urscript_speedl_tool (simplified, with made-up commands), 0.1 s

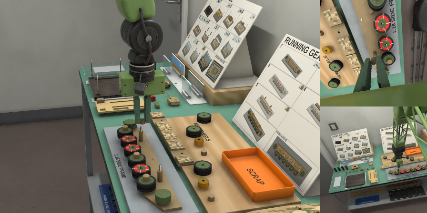R -45 509 1096, 0 100 0, -97 0 -24, 14. Base. Camera 580, 0 39 92, 100 0 0

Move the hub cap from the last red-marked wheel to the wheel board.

speedl(in_tool([-0.110, -0.198, 0.005, 0.00, 0.00, 0.00]), a=5)
rq_move(255)
set_base([0.000, 0.000, 0.00])
